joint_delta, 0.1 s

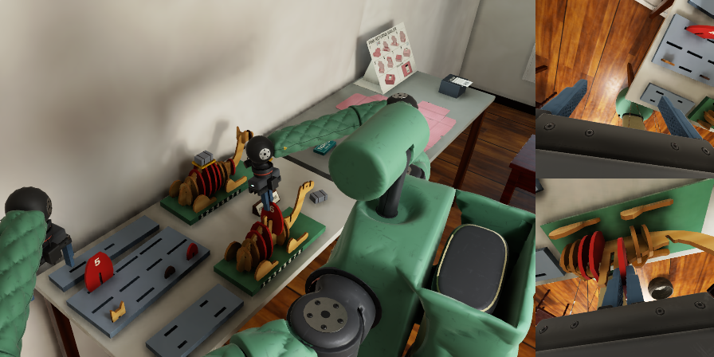R joints 68 77 -81 130 -90 89 -117, 509 -383 199, -21 4 -98, -18 -98 0, 7. L joints 90 58 -81 112 93 -98 54, 718 307 383, 0 0 -100, 0 -100 0, 110. Torso joints 748. Base. Camera -80 812 1296, 36 -72 -59, -88 -47 4

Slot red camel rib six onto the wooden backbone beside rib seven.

R473493488490469474496493 B500500500
